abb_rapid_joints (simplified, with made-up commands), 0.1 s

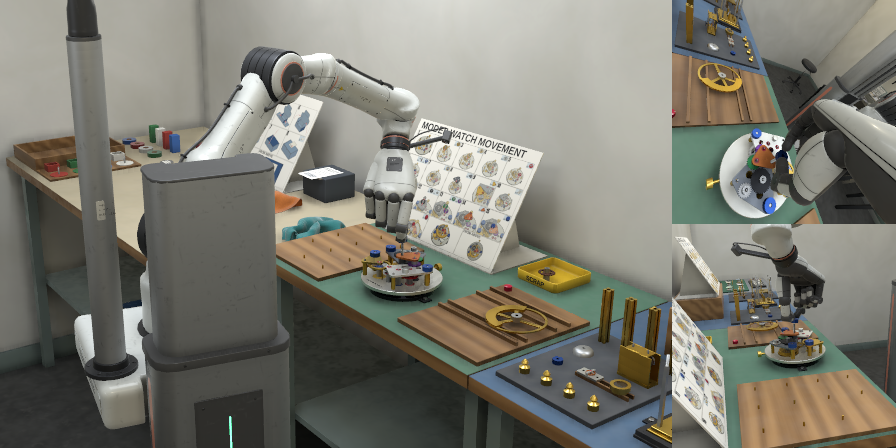R joints 63 38 76 -61 120 108, 220 -525 117, -1 0 -100, -87 49 1, 6, tips 24 46 154, 25 83 157, 9 63 93, -14 60 83, -31 58 75. Torso joints 519. Base. Camera -1591 372 872, 87 -36 -34, -38 -92 0
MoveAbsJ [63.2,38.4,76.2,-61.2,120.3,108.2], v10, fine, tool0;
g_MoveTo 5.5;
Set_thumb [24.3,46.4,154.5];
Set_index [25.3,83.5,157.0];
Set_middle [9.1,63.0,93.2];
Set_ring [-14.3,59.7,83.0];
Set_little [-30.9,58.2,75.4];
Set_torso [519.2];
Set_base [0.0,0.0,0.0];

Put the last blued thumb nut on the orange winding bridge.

MoveAbsJ [63.2,38.5,76.4,-60.8,119.8,108.6], v20, fine, tool0;
g_MoveTo 0.0;
Set_thumb [24.5,49.6,153.0];
Set_index [25.5,80.4,155.3];
Set_middle [9.2,63.0,95.2];
Set_ring [-14.3,58.7,84.0];
Set_little [-29.9,57.2,76.4];
